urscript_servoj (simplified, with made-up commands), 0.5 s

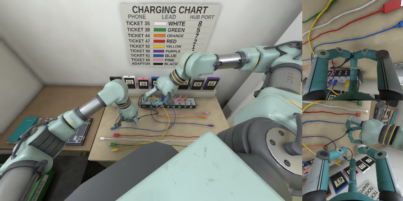R joints 102 80 -108 138 99 -54 48, 388 -238 182, 35 51 -79, 80 28 53, 33, tips 0 -24 147, 21 12 146, -21 12 147. L joints 64 -3 -78 86 106 -111 6, 406 -148 44, -10 -17 -98, 41 89 -20, 7, tips 0 12 131, 13 -6 132, -7 -1 132. Torso joints 487. Base. Head -33 50. Camera 90 -46 598, 54 -35 -77, -54 -84 0
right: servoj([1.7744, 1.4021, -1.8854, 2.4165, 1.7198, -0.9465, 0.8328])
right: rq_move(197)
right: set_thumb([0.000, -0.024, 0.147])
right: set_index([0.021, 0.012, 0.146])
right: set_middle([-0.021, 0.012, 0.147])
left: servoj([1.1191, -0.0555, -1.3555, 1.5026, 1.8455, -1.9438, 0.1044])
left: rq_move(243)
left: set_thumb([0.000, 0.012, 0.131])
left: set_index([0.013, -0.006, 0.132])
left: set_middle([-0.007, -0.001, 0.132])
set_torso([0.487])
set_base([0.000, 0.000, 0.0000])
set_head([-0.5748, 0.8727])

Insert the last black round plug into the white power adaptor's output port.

right: servoj([1.7804, 1.0624, -1.9020, 2.3156, 1.5477, -0.8885, 1.1328])
right: rq_move(196)
right: set_thumb([0.000, -0.025, 0.147])
right: set_middle([-0.021, 0.013, 0.147])
left: servoj([1.0454, 0.0737, -1.0219, 1.2862, 2.0982, -1.8675, -0.4750])
left: rq_move(255)
left: set_index([0.007, -0.004, 0.129])
left: set_middle([-0.002, -0.001, 0.129])
set_torso([0.486])
set_base([0.000, 0.000, 0.0002])
set_head([-0.5738, 0.8727])
